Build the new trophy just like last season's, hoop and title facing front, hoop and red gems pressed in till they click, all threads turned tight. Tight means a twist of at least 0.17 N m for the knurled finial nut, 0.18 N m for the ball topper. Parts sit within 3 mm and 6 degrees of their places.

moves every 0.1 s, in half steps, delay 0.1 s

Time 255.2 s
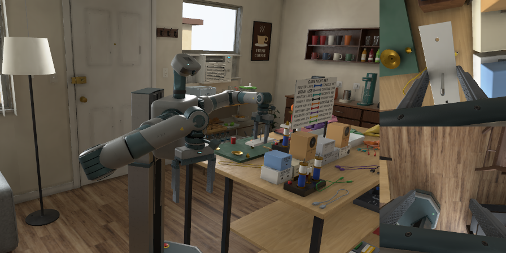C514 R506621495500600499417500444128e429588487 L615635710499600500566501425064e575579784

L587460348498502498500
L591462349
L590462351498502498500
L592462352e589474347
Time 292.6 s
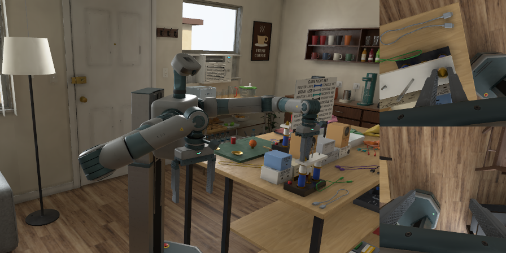C514 R506621495500600500417500444128e429588488 L648631624500600500414500449023e618574703

hold
hold
hold
L500496502500458500510
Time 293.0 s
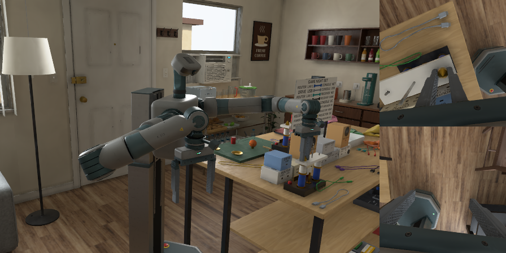C514 R506621495500600500417500444128e429588488 L648631624500600500411500455023e618575703

L500496502500416500500e498490498
L497498504500382500500
L497500504500368500500
L497498504500364500500
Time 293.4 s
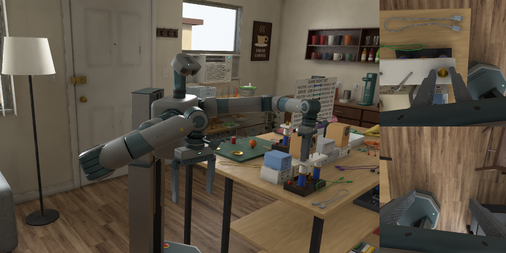C514 R506621495500600500417500444128e429588488 L649631624500600500438500421033e618573703

L498498502498364500500
L498498502498362500500
L498498502500362500500
L500498502500362500500
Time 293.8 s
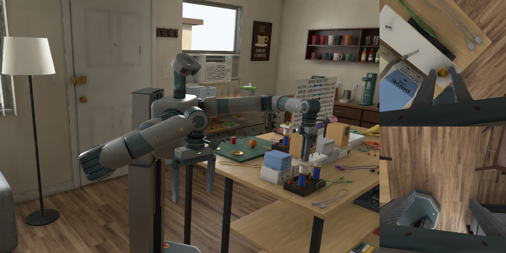C514 R506621495500600500417500444128e429588488 L648631624500600500500500400033e618573703

L500498502500362500500
L500498502500362500500
L497498504498364500500e500492500
L497498504498364500500
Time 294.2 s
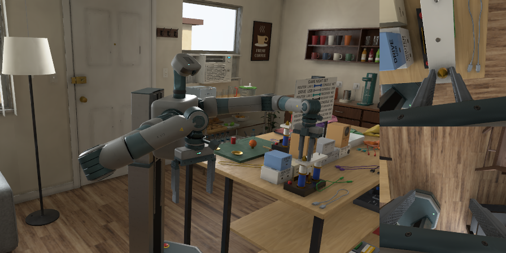C514 R506621495500600500417500444128e429588488 L649631624500600501576500435033e618572703

L499498504498362500500
L499498504500362500500
L500498502500362500500
L498498502500362500500
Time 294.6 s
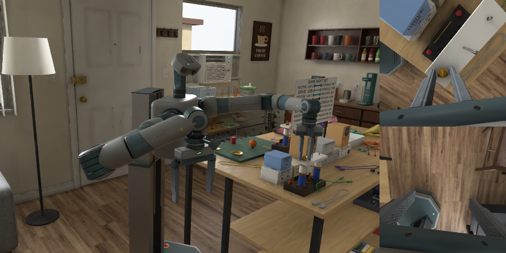C514 R506621495500600500417500444128e429588488 L649631624500600500600500505033e618571704

L498498502500362500500e499490494
L498498502500362500500
L498498502500362500500
L499500504500364500500
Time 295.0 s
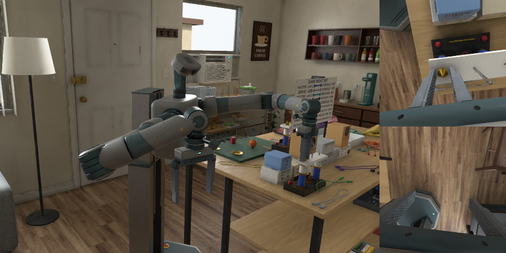C514 R506621495500600500417500444128e429588488 L648631624500600500569500572033e617569703

L499498504500370500500
L499498504500406500500
L498498502500452500482
L498498502500520500500
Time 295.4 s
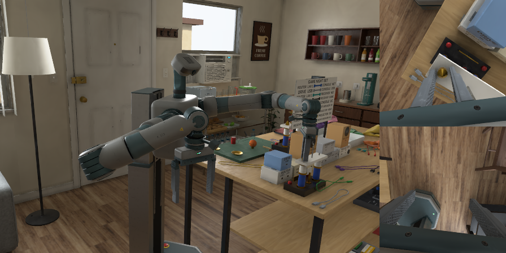C514 R506621495500600500417500444128e429588488 L649631624500600500512500599030e617568703

L499498504500576500500
L499498504500612500500
L499498504500630500500
L499498504500636500490e501506496
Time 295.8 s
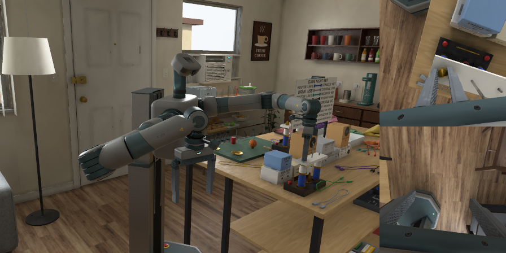C514 R506621495500600500417500444128e429588488 L648631624500600500548500588023e617569703

L499498504498638500500
L499498504498638500500
L499498504498638500500
L499498504500638500500
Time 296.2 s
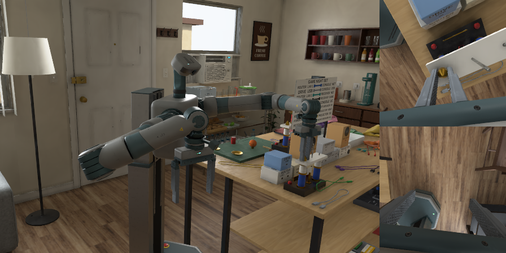C514 R506621495500600500417500444128e429588488 L648631624500600500595500531023e617570703

L499498504500638500500
L499498504500638500500
L499498504500638500500
L499498504500638500500
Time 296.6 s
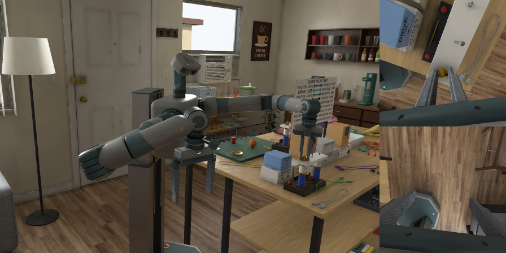C514 R506621495500600500417500444128e429588488 L648631624500600500594500465023e618572703

L499498504500638500500
L499498504500638500500
L499498504500638500500
L499496504500640500500e498498498
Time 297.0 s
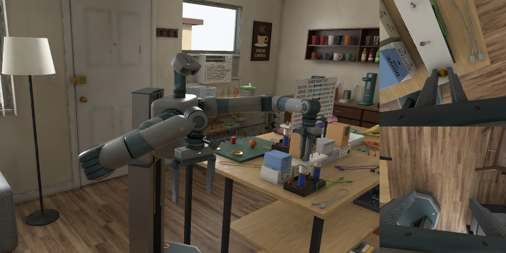C514 R506621495500600500417500444128e429588488 L648631624500600500535500406023e618573703

L499496504500640500500
L499496504500640500500
L497498504500634500500
L497498504500598500500
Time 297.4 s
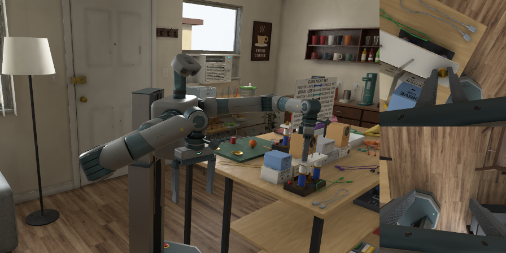C514 R506621495500600500417500444128e429589488 L648631624500600500461500408022e618573703

hold
hold
hold
hold
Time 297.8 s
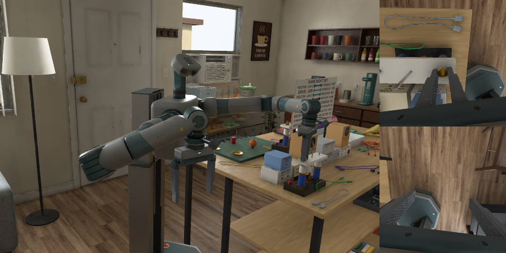C514 R506621495500600500417500444128e429589488 L648631624500600500434500425022e618573703

hold
L500498502500504500516
hold
hold
hold
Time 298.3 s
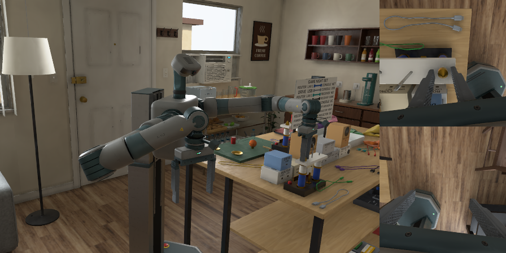C514 R506621495500600500417500444128e429589488 L648631624500600500433500426038e618573703

L497496504
L497486504
L497470505
L494446517498496498500
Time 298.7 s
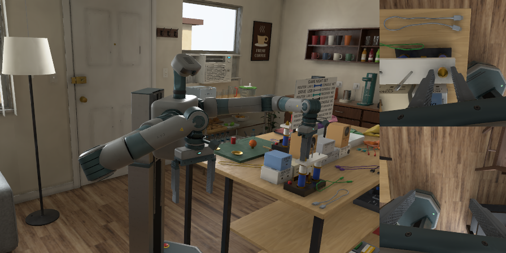C514 R506621495500600500417500444128e429589488 L648630624499600500432500426038e618573703

L488430536498490498500
L478446577500478500500
L465474619500464500500
L457504648500456502500
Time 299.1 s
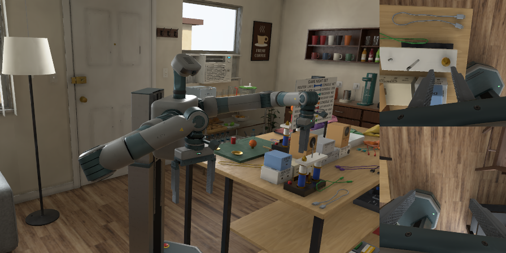C514 R506621495500600500417500444128e429589488 L646621631500600500438500422038e617569708

L454518662500452500500
L452526664500450502500e454516660
L449528665500450502500
L449530665500450502500
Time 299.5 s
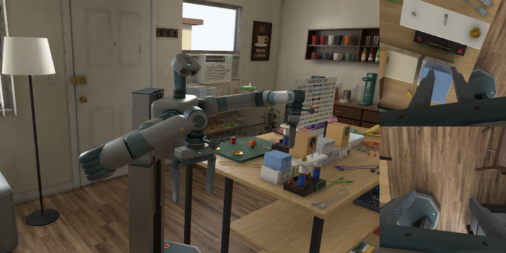C514 R506621495500600500417500444128e429589488 L640624656501600500461500408038e612571732

L447530667502450502500
L449530667502450502500
L449530667502450502500
L449530665500450502500
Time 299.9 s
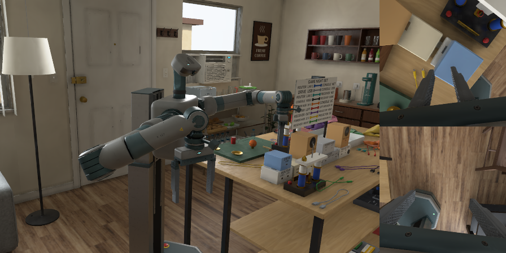C514 R506621495500600500417500444128e429589488 L632628682501600500487500401038e601574757

L449530665500450502500
L449528665500450502500e380518616
L449528665502450502500e373516608
L452528664502450500500e367512599
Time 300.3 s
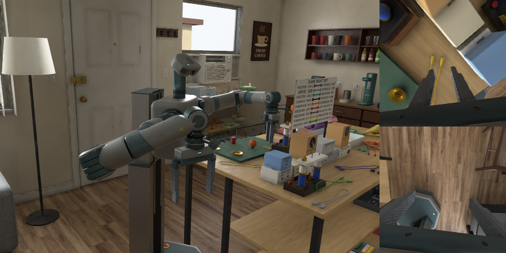C514 R506621495500600500417500444128e429588488 L625633705500600499511499401038e583578778

L454530664502450500500
L460528665502450500500
L465530666502450500500
L477528669500450500500
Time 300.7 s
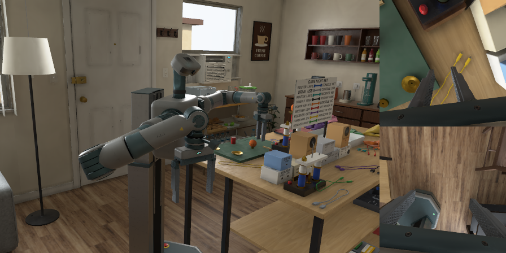C514 R506621495500600500417500444128e429588488 L618638731500600500538499408038e561581794

L485528669500450500500
L495528671500448500500
L503528670502448500500
L514528670502450500500
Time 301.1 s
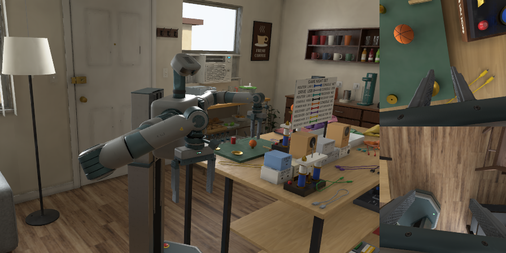C514 R506621496500600500417500444128e429588487 L615643761500600499565499424038e542583801

L522528668502450500500e469504510
L530528668502450500500e489504504
L537528665502450498500e508504500
L540528663502450498500e524502495
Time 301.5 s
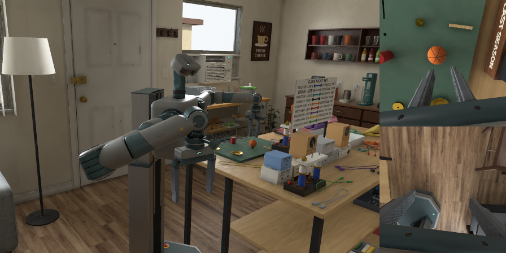C514 R506621496500600499417500444128e429588487 L619648788499600499584500445038e536583803

L540530660504452499500
L535540638504460499500
L527550608504468499500
L517550567502480498500
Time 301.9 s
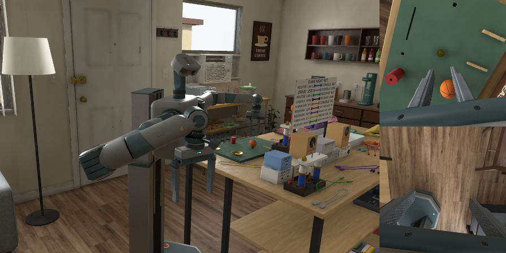C514 R506620496500600499417500444128e429589487 L624652810499600499594500466038e541583802

L509544535
L504528511
L502514502
hold
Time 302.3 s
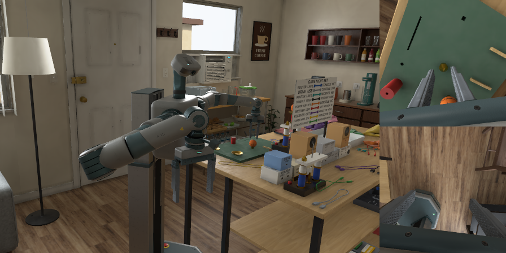C514 R506620496500600499417500444128e429589487 L627660819500600499597500474038e544584800

hold
hold
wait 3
L499496496
hold
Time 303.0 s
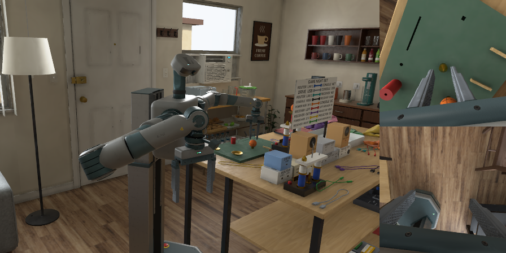C514 R506620496500600499417500444128e429589487 L627661819500600500597500474038e544584800

hold
hold
L498498500
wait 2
L498510500
L498522502
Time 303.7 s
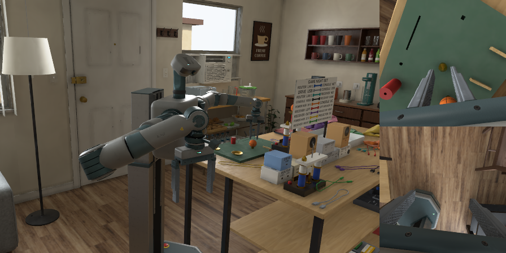C514 R506620496500600499417500444128e429589487 L627661818500600500597500474038e544584801

L498540502
L498552500
L498548500
L498534500
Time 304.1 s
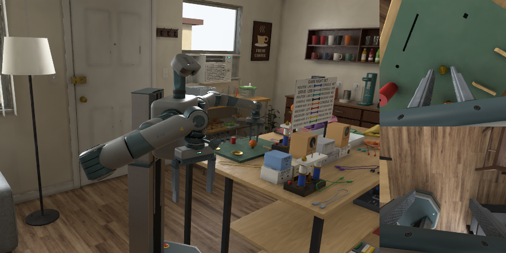C514 R506620496500600499417500444128e429589487 L627667818500600500597500474038e545584800

L498518500
hold
hold
L498498500500500500477
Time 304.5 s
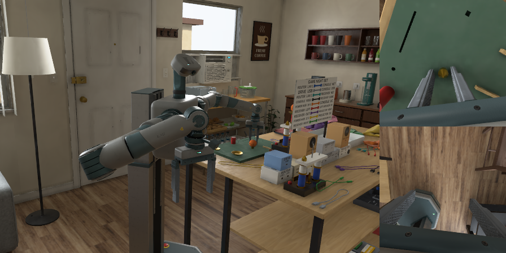C514 R506620496500600499417500444128e429589487 L627671818500600500597500474038e546585800

hold
hold
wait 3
L498484500500500500490
L498468498
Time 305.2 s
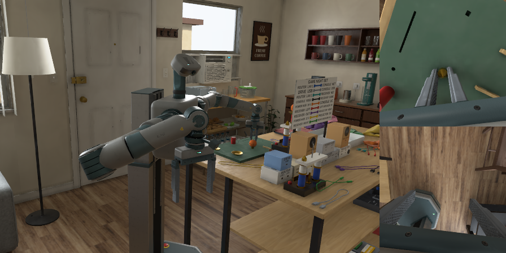C514 R506620496500600499417500444128e429589487 L627671818500600500597500474022e546585800

L498436498
L499408494
L497378475
L496364450500494500500
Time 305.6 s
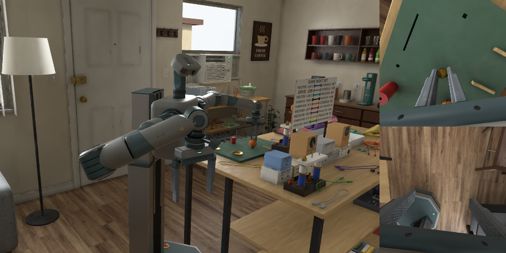C514 R506620496500600499417500444128e429589487 L627663818500600500597500474022e545584800

L496374413502476500500
L494396380502456500500
L494428354500446500500
L493454337498442500500
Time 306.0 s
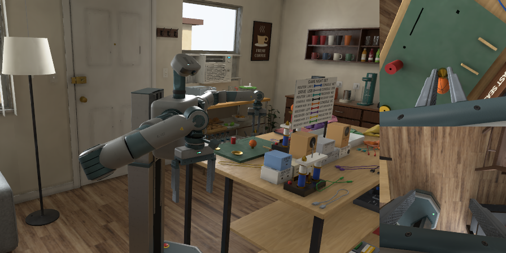C514 R506620496500600499417500444128e429588487 L627644807500600500599500484022e542582801

L493472329498442502500
L492480325498442502500
L492482323498444502500
L492484323498444502500
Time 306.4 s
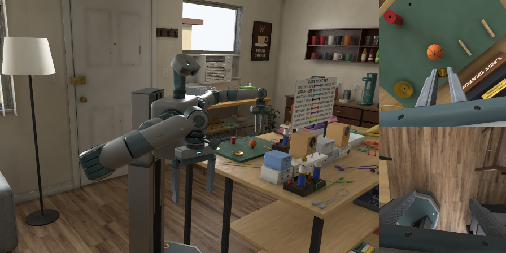C514 R506620496500600499417500444128e429588487 L626637781501600501599499516022e545582800

Re500500498 L492484323498444502500e569494472
Re500500498 L492486323498444502500e579490465
L496484322498444500500e587484457
L500484322498442500500
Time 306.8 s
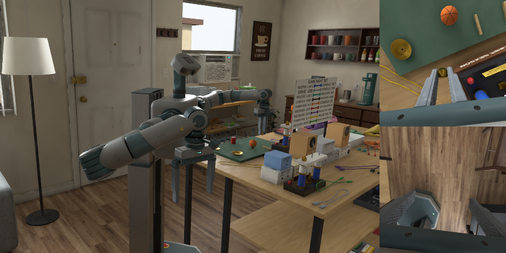C514 R506620496500600499417500444128e429588487 L626635753500600501589500545022e555582797

L510482326498442500500
L518482326498442500500
L529484330498442500500
L541482333498440500500e624476393
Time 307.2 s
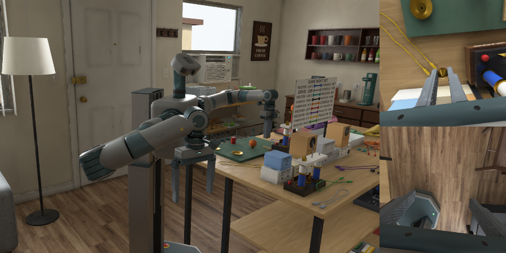C514 R506621495500600499417500444128e429589487 L627632725500600501570499571022e572579787

L553482335498440500500
L564482340498440500500
L577482346498442500500
L588482353498442498500
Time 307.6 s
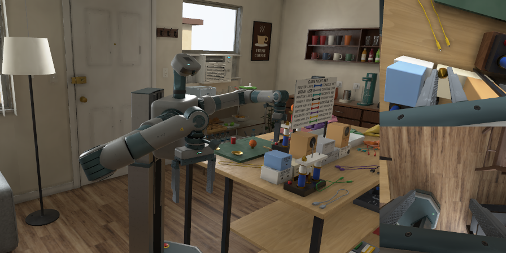C514 R506621495500600499417500444128e429589487 L636630698499600500543500590022e591576769

L597482359500442498500
L604482364500442498500
L609484367500444498500e567478344
L610484374499446496500
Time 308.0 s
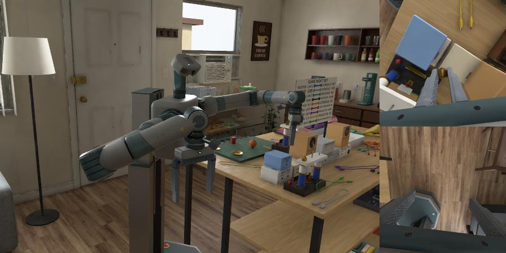C514 R506621495500600499417500444128e429589487 L651627675499600500513500599022e607573746

L602484384499450496500
L590486400501456496500
L568488426501466496500
L547492451501476496500
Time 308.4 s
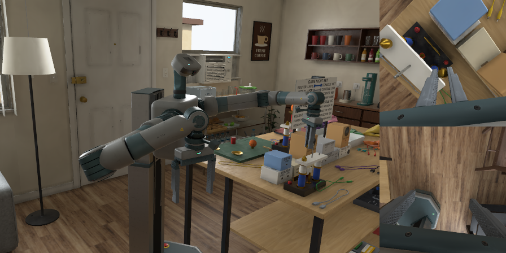C514 R506621495500600499417500444128e429589488 L667625656499600500484500599022e615570721

L528494475
L514496491498494498500
hold
hold
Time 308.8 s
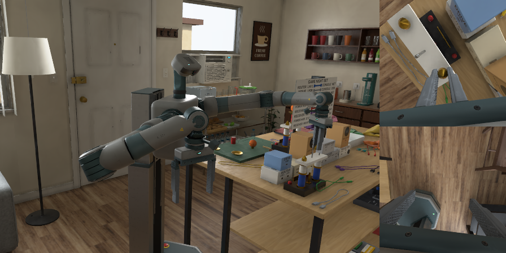C514 R506621495500600500417500444128e429589488 L673624649500600501474499597022e617569711

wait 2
L497498504
L499500504
L505504503
L512508500
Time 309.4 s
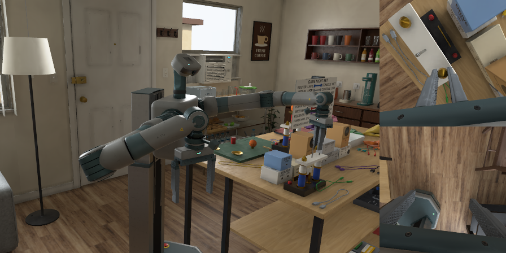C514 R506621495500600500417500444128e429589488 L674624649500600500474500597022e617569711

L516514499
L517518497
L513520499
L506522501
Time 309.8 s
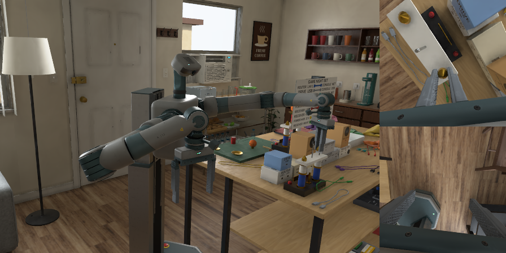C514 R506621495500600500417500444128e429589488 L676626648500600500474500597022e617570709

L501522504
L499520504
hold
hold
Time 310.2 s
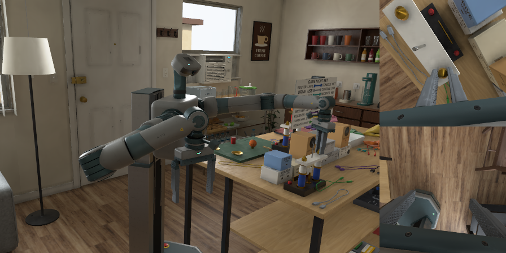C514 R506621495500600500417500444128e429589488 L677630648500600500474500597022e617572708

hold
L498502502500544500500
L498502502500590500500
L498502502500626500500
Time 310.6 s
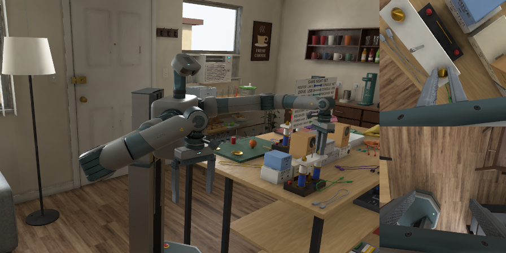C514 R506621495500600500417500444128e429589488 L677630648500600500478500598022e617572708

L498502502500642500500
L498502502500648500500
L498502502500650500500
L498502502500650500500
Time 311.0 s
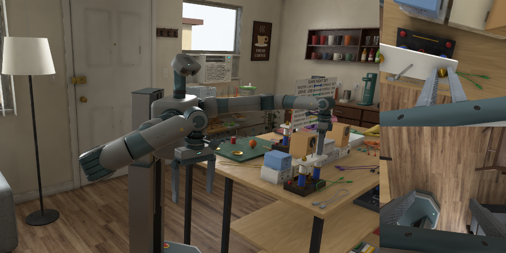C514 R506621495500600500417500444128e429589488 L677630648500600500548500588022e617572708

L498502502500650500500
L497500504500648500500
L497500504500648500500
L497500504500650500500
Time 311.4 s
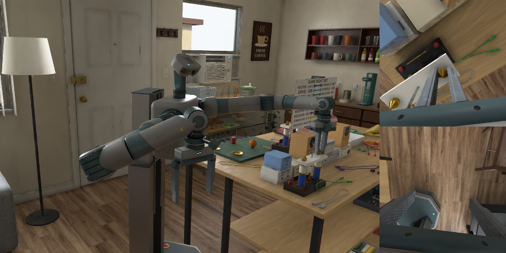C514 R506621495500600500417500444128e429589488 L677630648500600500597500525022e617573708

L498500502500650500500
L500500502500648500500
L500500502500648500500
L500500502500648500500
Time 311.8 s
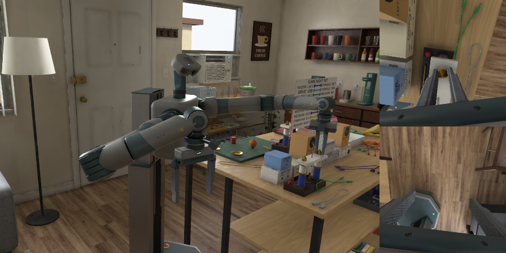C514 R506621495500600500417500444128e429589488 L677630648500600500578500437022e617573708

L500500502500648500500
L500500502500648500500
L500500502500648500500
L500500502500648500500
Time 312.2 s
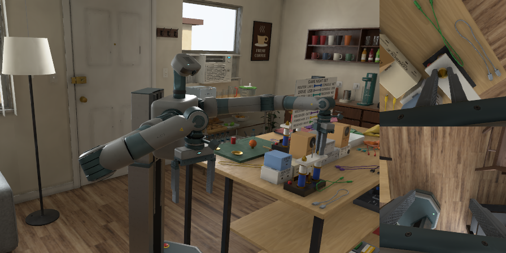C514 R506621495500600500417500444128e429589488 L677630648500600500508500400022e617574708

L500500502500640500500
L500500502500602500500
L500500502500560500500
hold
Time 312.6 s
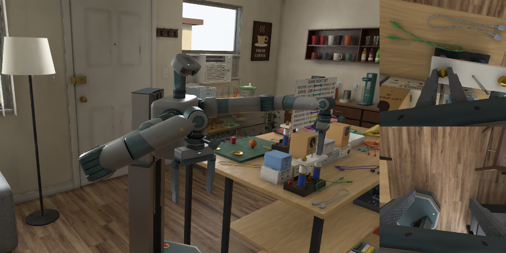C514 R506621495500600500417500444128e429589487 L677630648500600500446500416022e617574708

hold
hold
hold
L500500502500454500511
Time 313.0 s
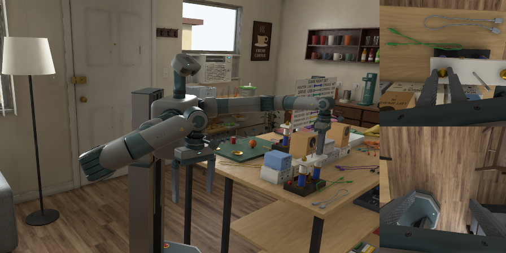C514 R506621495500600500417500444128e429589487 L677630648500600500436500423022e618574708

L500500502500408500500
L498500502500372500500
L497498504500358500500
L497496504500352500500
